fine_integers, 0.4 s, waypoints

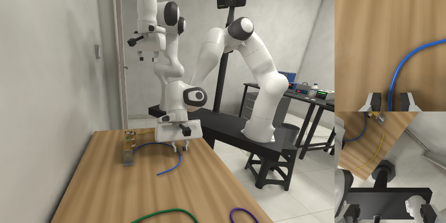R 512 -130 372, 0 0 -100, 0 -100 0, 80. L 605 160 32, 29 40 -87, 81 -59 0, 24. Camera 1062 452 393, -73 -59 -35, -64 77 4
51154,-13028,37159,-31412,1,-1,8000,60451,16029,3201,-25169,-12879,-6727,2354

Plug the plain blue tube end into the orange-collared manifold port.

51175,-13014,37151,-31415,2,-1,8000,64803,17037,4201,-28265,-7155,-7567,2354
